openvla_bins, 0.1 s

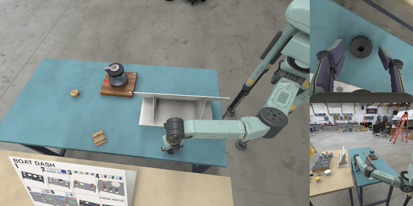R 83 228 823, 2 53 85, -94 30 -16, 66. Base. Camera 858, -3 -53 -85

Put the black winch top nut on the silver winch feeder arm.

128 130 131 128 128 128 140 128 128 128
